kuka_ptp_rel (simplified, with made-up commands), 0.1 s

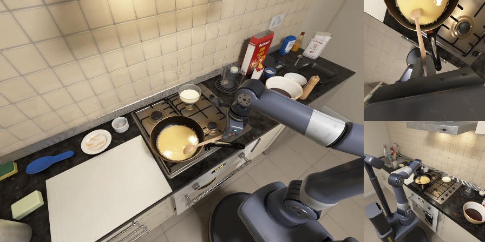R joints -24 5 82 4 87 152, 387 158 246, 8 10 -99, 78 -63 0, 12. Torso joints 467. Base. Camera 137 483 792, 56 -29 -78, -47 -88 -1

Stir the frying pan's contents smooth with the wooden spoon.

PTP_REL {A1 -0.97, A2 2.07, A3 -2.10, A4 -0.12, A5 -0.03, A6 0.97}
GRIP(0.0)
